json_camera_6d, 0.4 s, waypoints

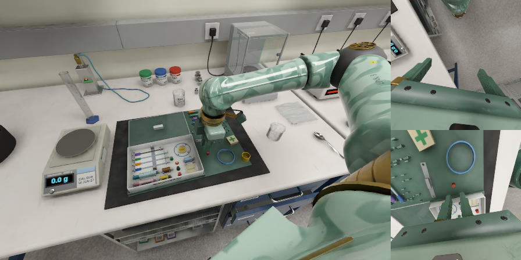R 34 54 551, -10 70 71, 26 70 -66, 20. L -462 233 152, 1 68 73, -38 68 -63, 110. Base. Camera 507, 0 -68 -73
{"right": {"position": [0.034, 0.054, 0.551], "rotation": [0.960, -0.122, 0.252, 0.262, 0.705, -0.659], "gripper": 0.020}, "left": {"position": [-0.462, 0.233, 0.152], "rotation": [0.924, 0.276, -0.264, -0.382, 0.677, -0.629], "gripper": 0.110}, "base": [0.000, 0.000, 0.000]}

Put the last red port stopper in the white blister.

{"right": {"position": [0.049, 0.058, 0.565], "rotation": [0.965, -0.191, 0.179, 0.262, 0.704, -0.661], "gripper": 0.020}, "left": {"position": [-0.462, 0.233, 0.152], "rotation": [0.924, 0.276, -0.264, -0.382, 0.677, -0.628], "gripper": 0.110}, "base": [0.000, 0.000, 0.000]}
